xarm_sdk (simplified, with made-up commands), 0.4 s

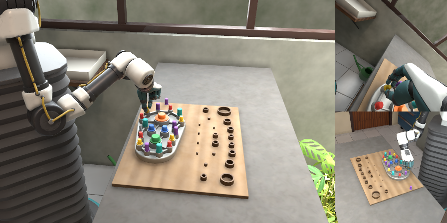R 394 -186 77, 4 4 -100, 68 73 5, 12, tips 15 33 124, 24 60 125, 5 61 125, -10 43 56, -22 41 51. Base. Camera -125 -1140 687, 47 73 -50, 84 -54 0
arm.set_servo_cartesian([393.5, -186.4, 77.3, 176.9, 0.1, 137.0])
arm.set_gripper_position(108)
arm.move_thumb(14.8, 33.4, 123.9)
arm.move_index(24.0, 59.7, 125.4)
arm.move_middle(5.2, 61.4, 125.2)
arm.move_ring(-10.4, 42.9, 55.9)
arm.move_little(-22.0, 41.3, 51.0)
base.move(0.0, 0.0, 0.0)

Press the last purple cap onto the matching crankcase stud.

arm.set_servo_cartesian([441.9, -160.1, 99.7, 177.2, -0.2, 140.8])
arm.set_gripper_position(199)
arm.move_thumb(14.8, 28.4, 123.9)
arm.move_index(24.0, 65.8, 125.4)
arm.move_middle(6.3, 66.3, 125.2)
arm.move_ring(-10.3, 41.3, 61.0)
arm.move_little(-21.0, 39.3, 56.0)
base.move(-0.1, -0.1, 0.0)
